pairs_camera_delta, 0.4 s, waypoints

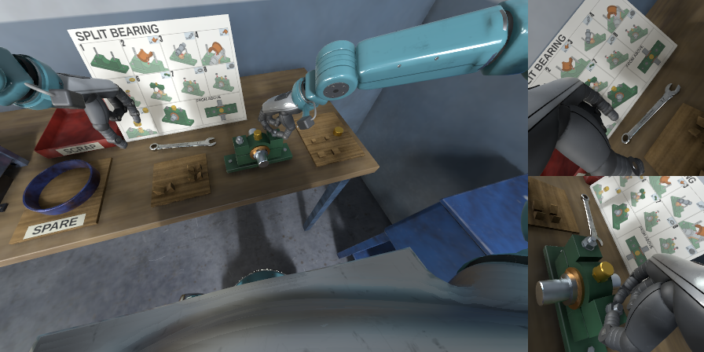R 30 -116 494, 0 53 85, -80 -51 32, 4, tips 17 33 106, 18 60 108, 6 44 69. L -293 -101 382, 0 53 85, -1 85 -53, 40, tips 16 -9 124, 15 -84 126, 6 -43 74. Base. Camera 450, 0 -53 -85

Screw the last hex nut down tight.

R: position x=+1 y=+0 z=+1 rotation rx=+0.0 ry=+4.2 rz=+6.7 grip=-4 thumb thumb_x=+2 thumb_y=+16 thumb_z=-9 index index_x=+4 index_y=-17 index_z=-10 middle middle_x=+0 middle_y=+0 middle_z=-4 | L: position x=+0 y=+0 z=+0 grip=-1 thumb thumb_x=+0 thumb_y=+0 thumb_z=+0 index index_x=+0 index_y=+0 index_z=+0 middle middle_x=+0 middle_y=+0 middle_z=+0 | base forward=+0 left=+0 turn_left=+0.0
